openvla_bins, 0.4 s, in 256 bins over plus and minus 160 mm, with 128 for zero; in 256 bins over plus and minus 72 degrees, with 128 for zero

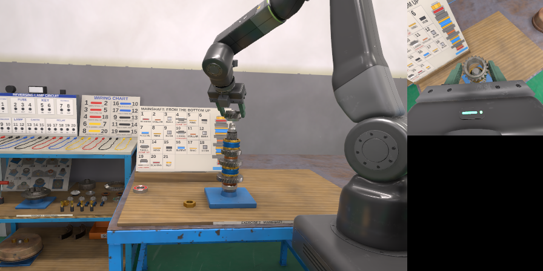R 99 -78 1007, 27 59 76, 92 9 -39, 62. Base. Camera 403, 3 -99 -16

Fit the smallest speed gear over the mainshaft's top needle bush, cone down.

128 151 132 128 128 128 114 128 128 128
